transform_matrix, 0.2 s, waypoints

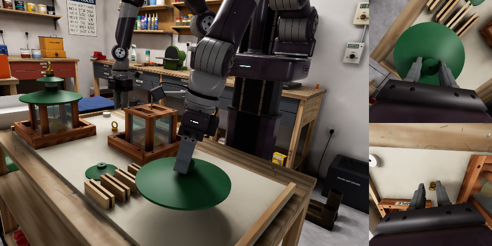R 355 -381 912, 0 0 -100, -22 98 0, 28. L 578 167 939, 12 -16 -98, -84 -54 -1, 43. Base. Camera 936 459 1175, -73 -61 -31, -65 76 7
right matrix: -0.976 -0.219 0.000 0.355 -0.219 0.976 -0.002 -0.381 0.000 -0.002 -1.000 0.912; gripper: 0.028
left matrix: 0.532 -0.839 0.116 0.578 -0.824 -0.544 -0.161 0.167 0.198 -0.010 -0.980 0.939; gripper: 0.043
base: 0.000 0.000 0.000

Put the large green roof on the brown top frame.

right matrix: -0.976 -0.219 0.001 0.355 -0.219 0.976 -0.002 -0.381 -0.001 -0.002 -1.000 0.912
left matrix: 0.490 -0.866 0.098 0.556 -0.850 -0.499 -0.165 0.130 0.192 -0.002 -0.981 0.988; gripper: 0.033
